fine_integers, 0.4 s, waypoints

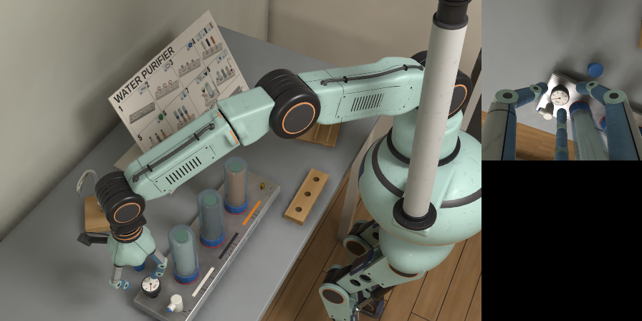R 375 587 112, 0 1 -100, -6 -100 -1, 51, tips 0 -33 147, 29 17 147, -29 17 147. Base. Camera -135 1033 1189, 33 -57 -75, -87 -50 0
37533,58666,11159,-31282,874,-61,5142,0,-3344,14661,2946,1706,14650,-2916,1681,14689,0,0,0

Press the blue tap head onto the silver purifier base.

42806,56304,9775,-30560,-5587,-403,5082,0,-3295,14615,2955,1720,14644,-2922,1695,14696,4,-15,0
